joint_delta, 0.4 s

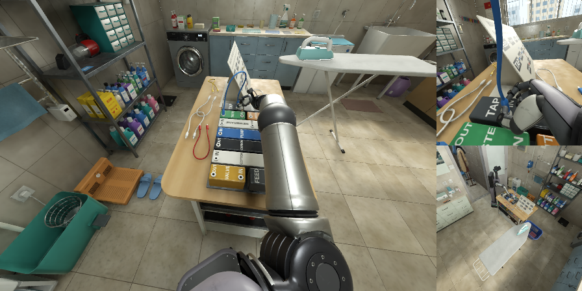R joints 112 27 -32 49 -81 43 148, 674 -455 857, 58 58 -57, 70 -71 -2, 4, tips 16 26 91, 18 48 92, 5 38 53, -8 37 47. Torso joints 615. Base. Head -28 48. Camera 120 -39 1286, 59 -32 -74, -47 -88 0

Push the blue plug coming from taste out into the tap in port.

R495509533520559482392496t502519489i501484489m500500500r500500500 B500500500 E500500
